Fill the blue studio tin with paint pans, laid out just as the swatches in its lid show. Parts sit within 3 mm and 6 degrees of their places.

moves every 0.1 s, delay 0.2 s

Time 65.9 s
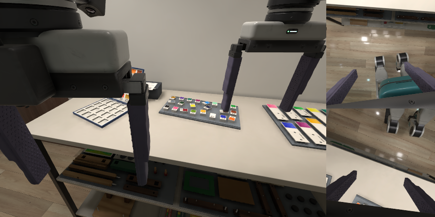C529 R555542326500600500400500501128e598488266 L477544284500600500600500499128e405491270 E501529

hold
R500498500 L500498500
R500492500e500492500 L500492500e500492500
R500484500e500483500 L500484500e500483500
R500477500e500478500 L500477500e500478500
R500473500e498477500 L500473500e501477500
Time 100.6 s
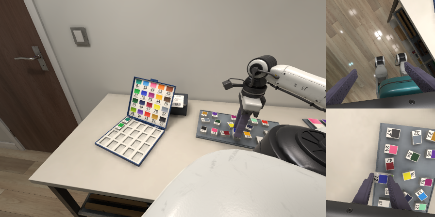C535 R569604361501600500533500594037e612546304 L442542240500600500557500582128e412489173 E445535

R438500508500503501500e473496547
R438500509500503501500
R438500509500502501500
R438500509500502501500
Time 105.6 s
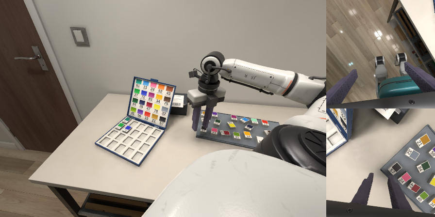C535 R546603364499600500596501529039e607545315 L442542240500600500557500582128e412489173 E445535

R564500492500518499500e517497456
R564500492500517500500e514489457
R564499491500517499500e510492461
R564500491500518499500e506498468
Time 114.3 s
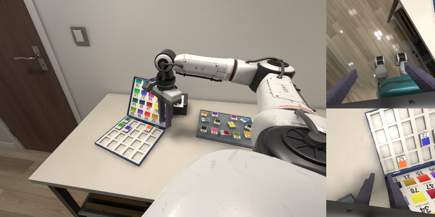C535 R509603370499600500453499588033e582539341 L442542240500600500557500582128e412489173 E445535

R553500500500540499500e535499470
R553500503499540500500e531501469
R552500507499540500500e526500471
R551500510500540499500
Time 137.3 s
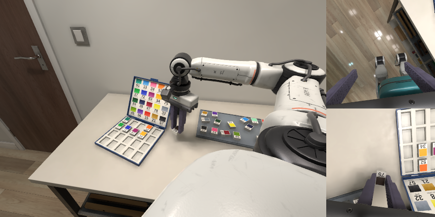C535 R509604362501600500423501564025e578540344 L442542240500600500557500582128e413488173 E445535

R464511498501489501500e470501512
R480509499501494501500e483500506
R492505500500497501500
hold
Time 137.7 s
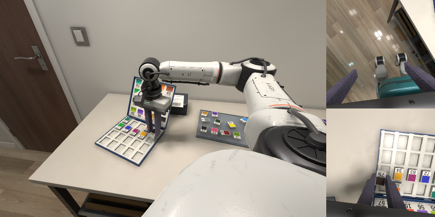C535 R490608361501600500412501548025e563541350 L442542240500600500557500582128e413489173 E445535

hold
hold
R500505499
R500509499
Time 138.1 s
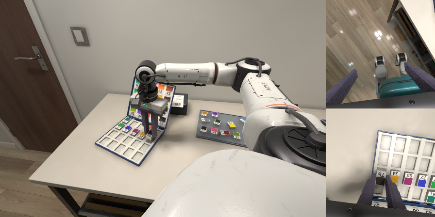C535 R489609361500600500412500547025e563541350 L442542240500600500557500582128e412489173 E445535

R500511500
R500510500
R500509500
R500507500500500500510
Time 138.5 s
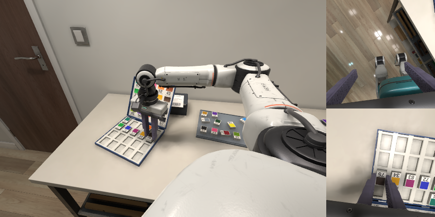C535 R489613361500600500412500547025e563542350 L442542240500600500557500582128e412489173 E445535

R500504500500500500505
hold
hold
hold
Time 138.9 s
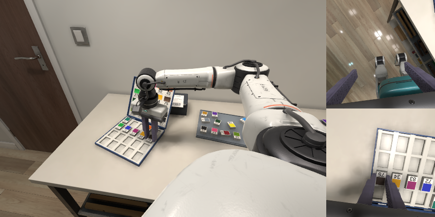C535 R489615361500600500412500547031e563542350 L442542240500600500557500582128e412489173 E445535

hold
hold
hold
R501493500
R503485500
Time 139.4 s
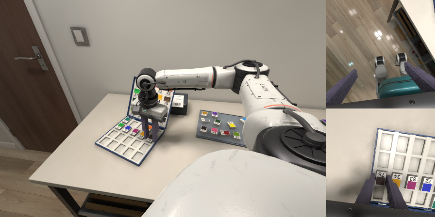C535 R489615361500600500412500547030e563542350 L442542240500600500557500582128e412489173 E445535

R512478503500502500500
R525475507500503500503
R541480511500505500500
R553487514500507500500
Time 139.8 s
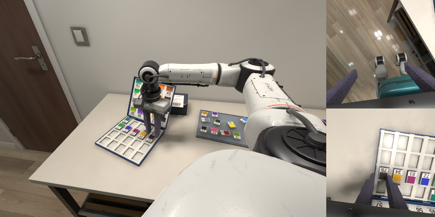C535 R494606363500600500413500549030e568540348 L442542240500600500557500582128e412489173 E445535

R559494515500509499500
R560499516500509499500
R561501516500509500500e538499471
R561500516500509500500e535501470
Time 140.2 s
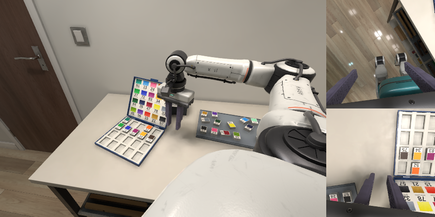C535 R519603369500600500419500559033e587539338 L442542240500600500557500582128e412489173 E445535

R561500515500509499500e529502471
R561500516500509499500
R561500516500509499500
R561500516500509499500
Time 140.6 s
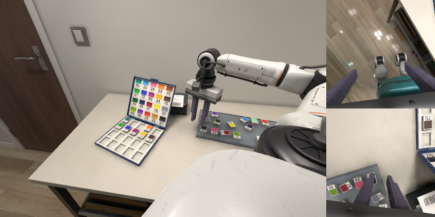C535 R546603376500600500428500570033e601539324 L442542240500600500557500582128e412489173 E445535

R560500516500508500500e512501483
R560500516500508500500e509502486
R561500516500509499500e507500488
R560502516501509499500e504500494
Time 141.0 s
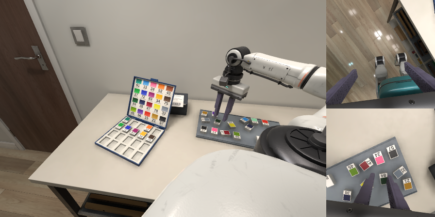C535 R572603383499600499438500578033e607539316 L442542240500600500557500582128e412489173 E445535

R555505515501509499500e501500499
R548509513500508499500e499501502
R534510510500505499500
R519508506501503499500
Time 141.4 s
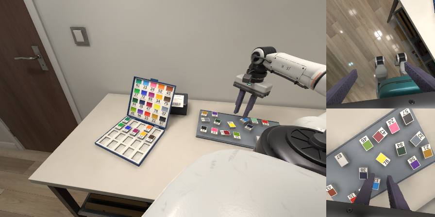C535 R597605389499600499449500586033e607539315 L442542240500600500557500582128e412489173 E445535

R507505503
hold
hold
R500500500
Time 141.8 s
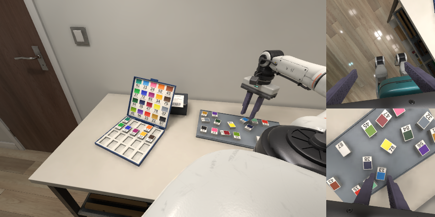C535 R602607390500600500451500587033e607539315 L442542240500600500557500582128e412489173 E445535

R500501500
R499505500
R498510500
R499513500
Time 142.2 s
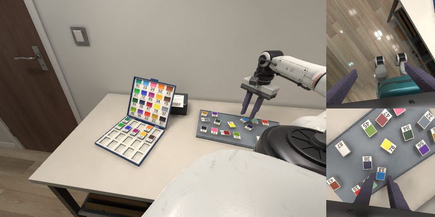C535 R602608390500600500451500587033e607539315 L442542240500600500557500582128e412489173 E445535

R499512500
R500509500500501500500
R500505500
R500502500
